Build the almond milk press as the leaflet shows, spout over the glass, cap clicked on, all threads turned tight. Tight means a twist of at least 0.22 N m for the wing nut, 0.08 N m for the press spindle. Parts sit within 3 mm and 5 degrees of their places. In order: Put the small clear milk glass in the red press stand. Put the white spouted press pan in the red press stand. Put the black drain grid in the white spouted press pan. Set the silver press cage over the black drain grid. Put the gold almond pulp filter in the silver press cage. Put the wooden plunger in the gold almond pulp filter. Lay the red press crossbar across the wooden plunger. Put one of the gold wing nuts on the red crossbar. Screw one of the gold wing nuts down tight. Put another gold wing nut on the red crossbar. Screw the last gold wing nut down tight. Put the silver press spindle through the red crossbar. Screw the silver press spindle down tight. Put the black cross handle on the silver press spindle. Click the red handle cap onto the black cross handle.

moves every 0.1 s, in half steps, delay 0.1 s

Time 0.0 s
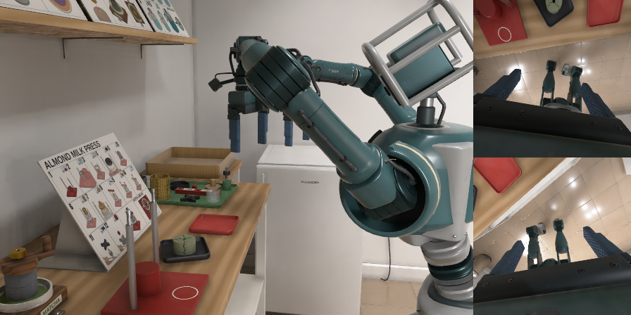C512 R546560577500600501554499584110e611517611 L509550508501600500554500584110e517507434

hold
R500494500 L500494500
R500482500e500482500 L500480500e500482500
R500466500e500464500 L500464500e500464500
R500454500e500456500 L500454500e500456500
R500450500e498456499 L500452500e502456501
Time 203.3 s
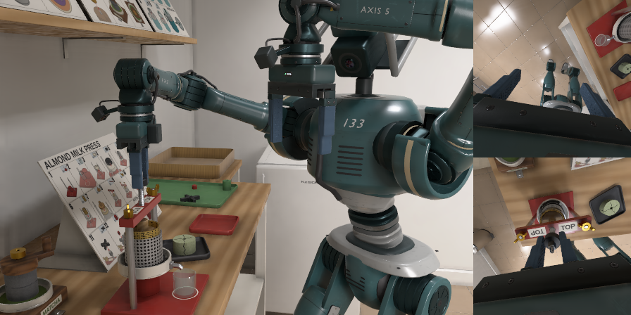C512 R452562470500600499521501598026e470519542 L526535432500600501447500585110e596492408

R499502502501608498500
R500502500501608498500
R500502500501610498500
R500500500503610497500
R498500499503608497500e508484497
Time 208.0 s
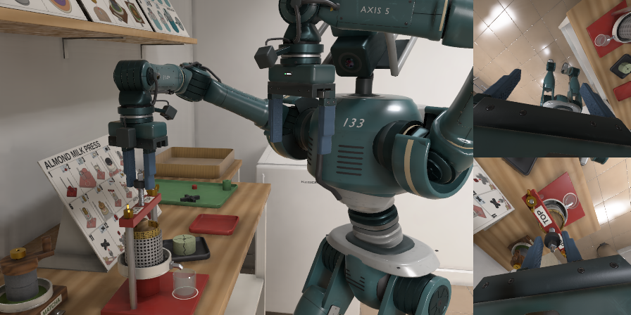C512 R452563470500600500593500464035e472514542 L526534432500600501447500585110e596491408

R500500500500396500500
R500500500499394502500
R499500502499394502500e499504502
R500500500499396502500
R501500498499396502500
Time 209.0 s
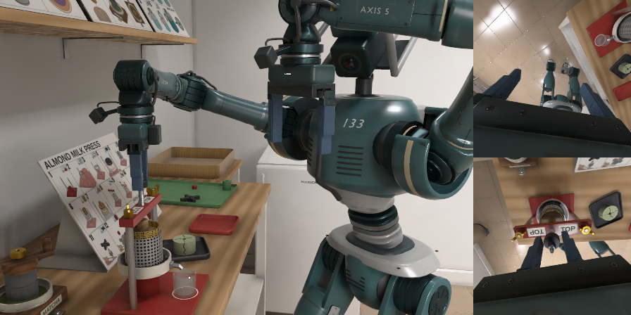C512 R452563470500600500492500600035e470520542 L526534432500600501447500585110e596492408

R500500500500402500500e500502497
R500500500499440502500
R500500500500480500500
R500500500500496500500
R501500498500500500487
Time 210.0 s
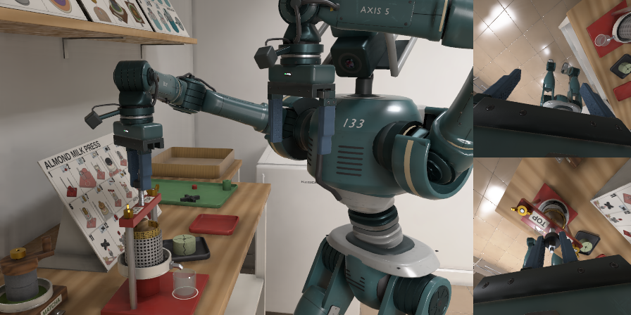C512 R452563470500600500431500573027e469521542 L526535432500600501447500585110e596492408

R499500502501588498500
R499500502501606498500
R499500502501608498500
R499500502501608498500
R499500502501610498500e506484500
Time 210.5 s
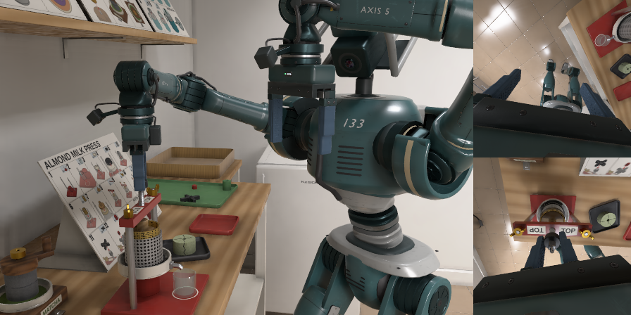C512 R452563470500600499500501600027e469520542 L526535432500600501447500585110e596492408

R499500502503608500500
R499500502503608500500
R499500502501610498500
R499500502501610498500
R500500500501610498500
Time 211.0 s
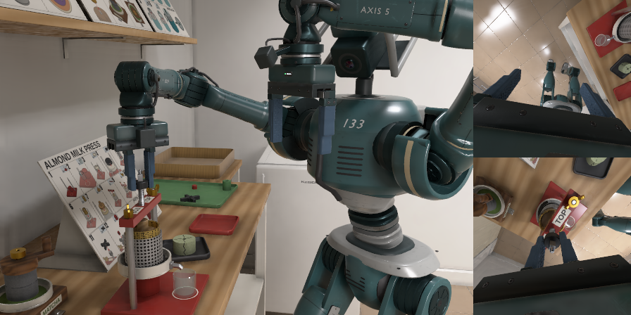C512 R452563470500600499586501550027e471517542 L526534432500600501447500585110e596492408

R500500500503608497500
R498500499503608497500e508484497
R498500499501608498500
R498500499501608498500
R498500499501608498500
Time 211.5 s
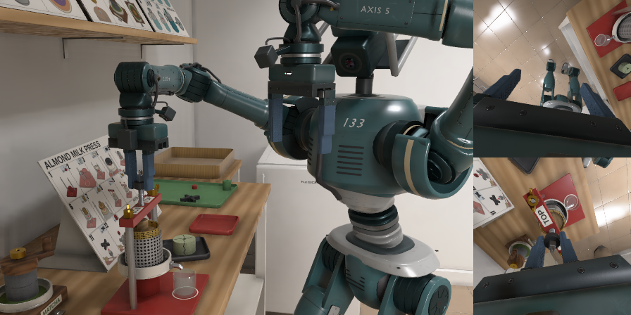C512 R452563470500600500587500450027e472514542 L526534432500600501447500585110e596491408

R498500499500608500500
R498500499500610500500
R498500499500610500500e511480499
R498500499500610500500
R498500499501608498500
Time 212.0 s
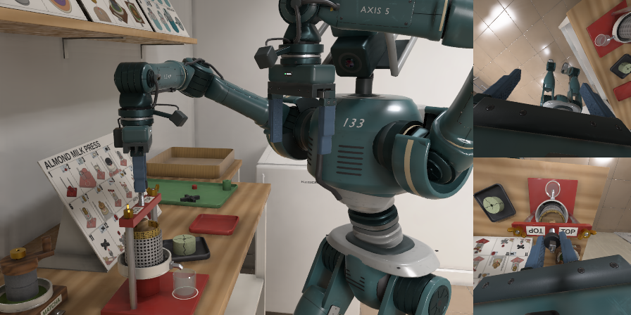C512 R452564470500600500501500400027e474510541 L526534432500600501447500585110e596491408

R498500499501608498500
R498500499501608498500
R498500499501608498500
R498500499501610498500
R498500499501602498500e517480493
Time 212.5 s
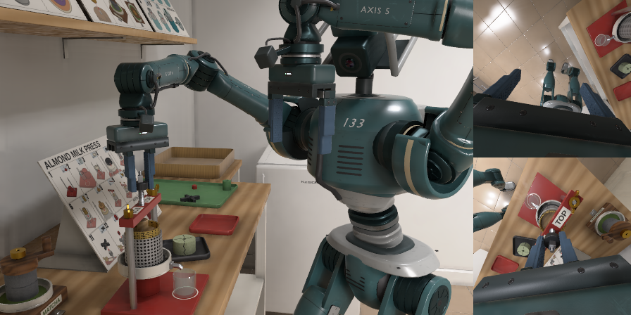C512 R452564470500600500414500449027e477506541 L526534432500600501447500585110e596491408

R498500499501564498500
hold
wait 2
R500500500500500500500
hold
hold
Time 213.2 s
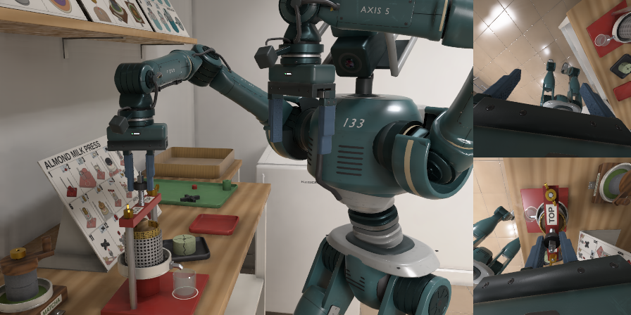C512 R452564470500600500400500496027e479503540 L526534432500600501447500585110e596492408

hold
R498500499500500500510
R498500499500500500508
hold
hold
R502500501500492500500
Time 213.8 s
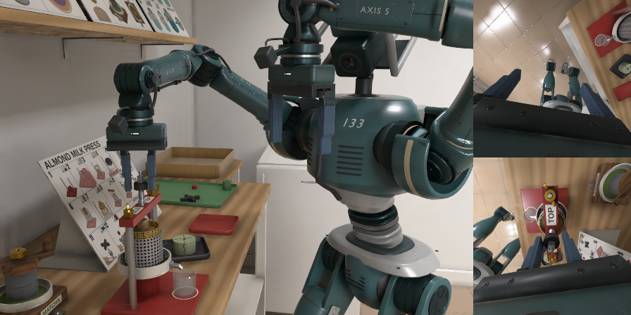C512 R451564470500600500400500496035e479503540 L526535432500600501447500585110e596492408

R502500501500478500500
R500500500500456500500
R500500500500426500500
R500500500500406500500
R500500500499400502500
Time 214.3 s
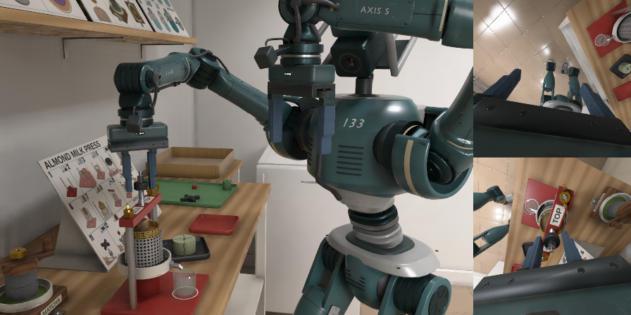C512 R452564470500600500412500453035e477505540 L526535432500600501447500585110e596492408

R500500500499400502500
R502500501500398500500
R500500500500400500500
R499500502499398502500
R500500500499398502500e495508503
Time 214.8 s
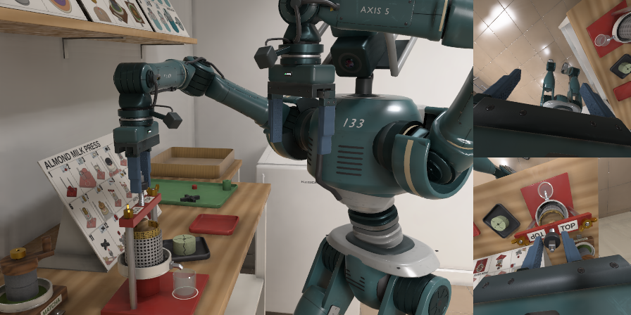C512 R452564470500600500488500401035e474510541 L526535432500600501447500585110e596492408

R500500500499398502500
R500500500499400502500
R500500500500400500500
R500500500500398500500
R500500500499398502500
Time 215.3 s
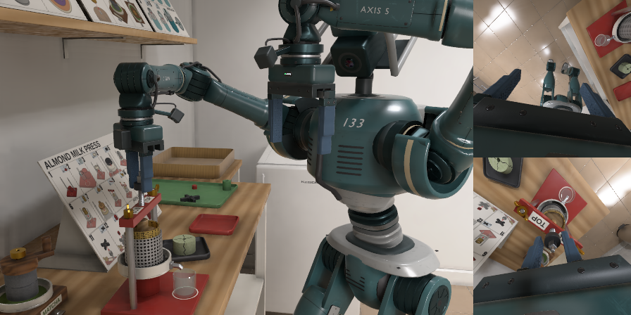C512 R452564470500600500576500435035e472513542 L526535432500600501447500585110e596491408

R500502500499398502500
R500500500500398500500e498506499
R500500500500398500500
R500500500499398502500
R500500500499400502500
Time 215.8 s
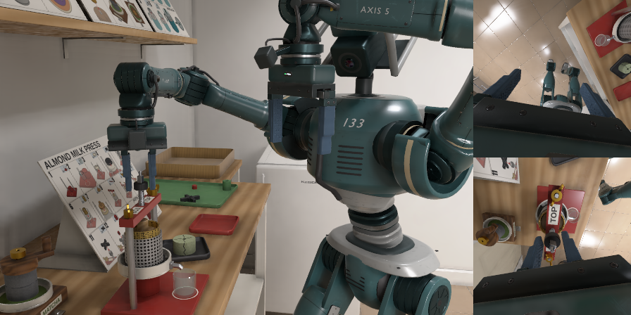C512 R452564470500600500596500527035e471516542 L526535432500600501447500585110e596491408

R500500500500400500500
R500500500500398500500
R500500500499398502500
R499500502499398502500e499504502
R500500500500398500500
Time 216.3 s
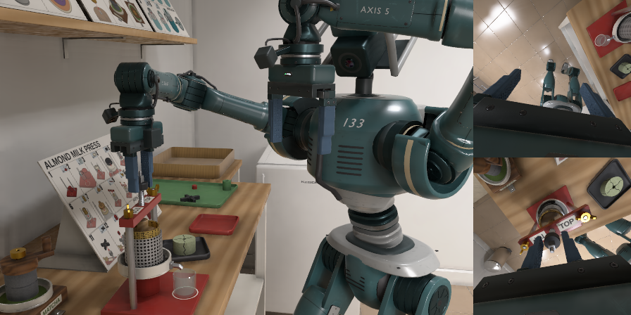C512 R452564470500600500532500595035e470520542 L526535432500600501447500585110e596491408

R500500500500398500500
R500500500499400502500
R500500500499414502500
R500500500500454500500
hold
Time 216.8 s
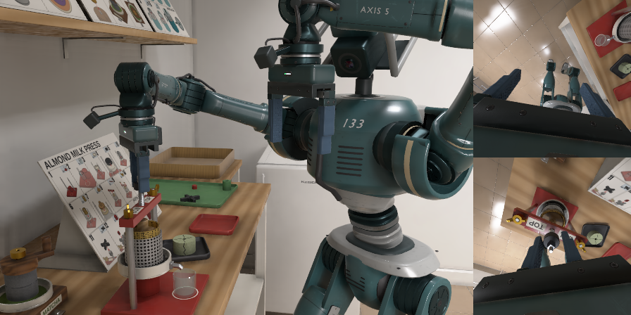C512 R452564470500600500449500586035e469522542 L526534432500600501447500585110e596492408

hold
R500500500500500500487
hold
hold
hold
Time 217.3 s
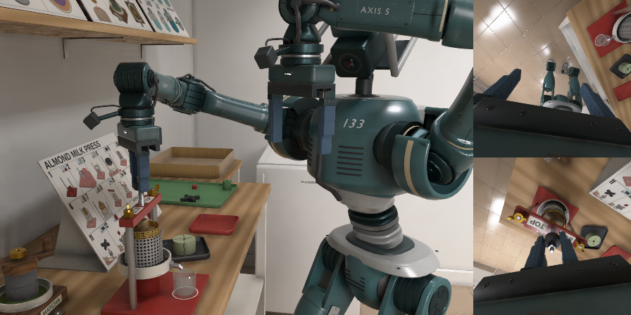C512 R452564470500600500447500585027e469522542 L526535432500600501447500585110e596492408

R499500502500518500500
R499500502501558498494
R499502502501592498500
R499502502501606498500e503488503
R500502500501606498500
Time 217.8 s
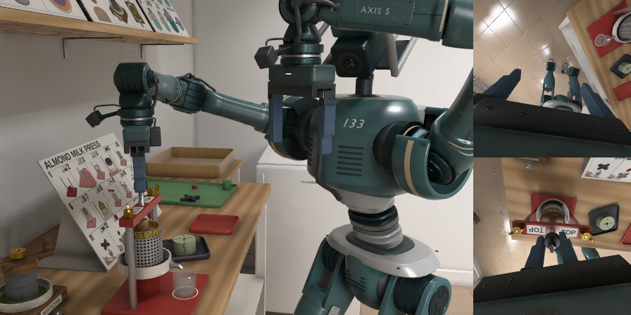C512 R452564470500600499495501600027e469521542 L526534432500600501447500585110e596492408

R500502500501604498500
R500502500501604498500
R500500500501606498500
R500500500501606498500e505484497
R500500500503606497500
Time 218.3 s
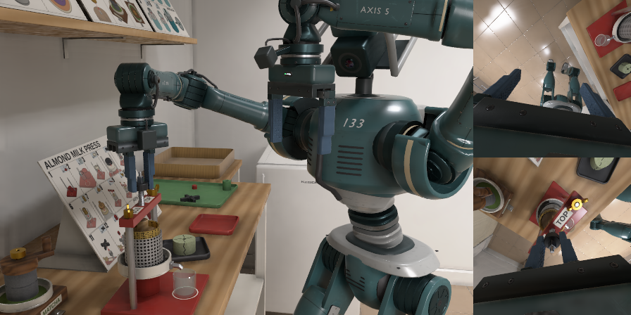C512 R452564470500600499582501558027e470519542 L526535432500600501447500585110e596492408

R500500500503606497500
R500500500501606498500
R500500500501606498500
R500500500501606498500
R498500499501606498500e508484497
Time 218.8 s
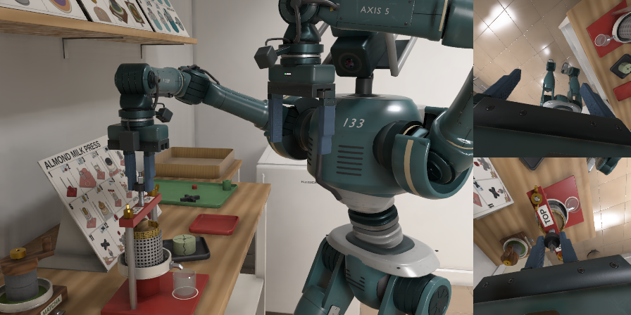C512 R452564470500600500592500461027e471515542 L526534432500600501447500585110e596491408

R498500499501606498500
R498500499500604497500
R498500499500606497500
R498500499500606500500
R498500499500606500500e511480496
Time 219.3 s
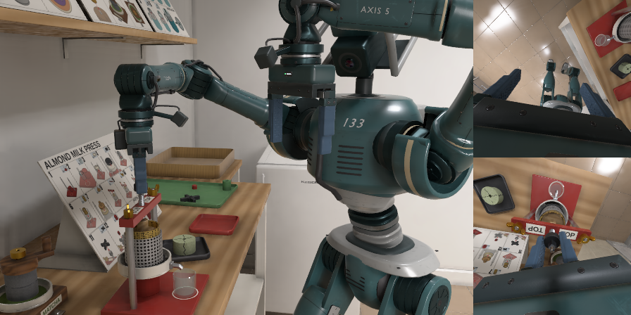C512 R452564470500600500515500401027e473512542 L526534432500600501447500585110e596491408

R497500500501604498500
R497500500501606498500
R499500502501606498500
R500500500501606498500
R500500500503592500500
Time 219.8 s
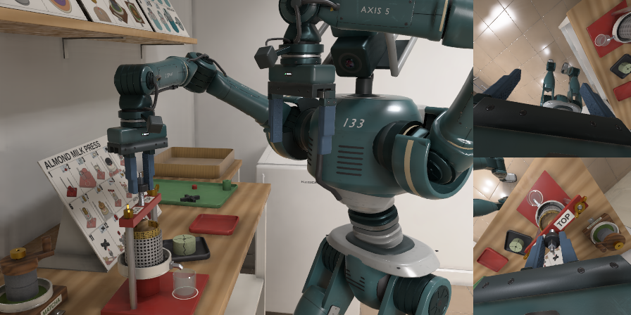C512 R452564470500600500425500434027e476507541 L526534432500600501447500585110e596492408

R500500500502548501500
R500500500500516500504
hold
hold
R500500500500502500504
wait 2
R500500500500500500511
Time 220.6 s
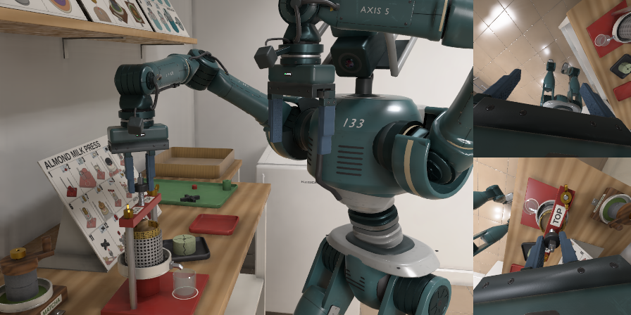C512 R452564470500600500408500461027e477505541 L526534432500600501447500585110e596492408

hold
hold
hold
R500494500
R500478500
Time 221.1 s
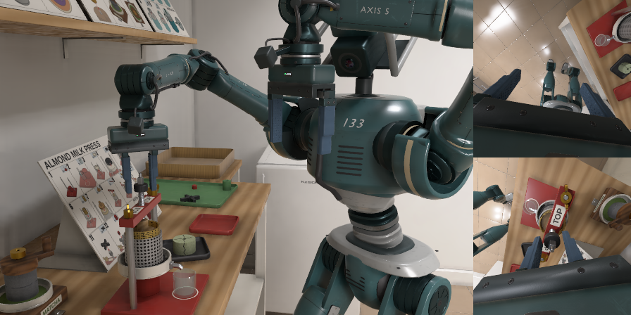C512 R452564470500600500408500461038e477506541 L526534432500600501447500585110e596492408

R500462503
R501454511500502500500
R502462525500504500510
R502490547500506500500
R502516568500508500500
